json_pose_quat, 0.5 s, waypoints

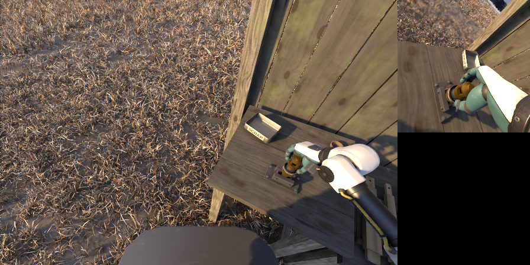R 397 -365 138, 0 0 -100, 96 27 0, 45, tips 15 17 125, 24 76 125, 6 77 125, -10 40 65, -21 40 59. Base. Camera 67 -5 738, 63 1 -78, 1 -100 0
{"arm": {"position": [0.397, -0.365, 0.138], "rotation": [0.001, -0.602, -0.798, -0.001], "gripper": 0.045, "thumb": [0.015, 0.017, 0.125], "index": [0.024, 0.076, 0.125], "middle": [0.006, 0.077, 0.125], "ring": [-0.010, 0.040, 0.065], "little": [-0.021, 0.040, 0.059]}, "base": [0.000, 0.000, 0.000]}

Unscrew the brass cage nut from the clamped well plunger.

{"arm": {"position": [0.397, -0.366, 0.137], "rotation": [-0.002, -0.919, -0.395, -0.002], "gripper": 0.046, "thumb": [0.015, 0.016, 0.125], "ring": [-0.010, 0.041, 0.065]}, "base": [0.000, 0.000, 0.001]}
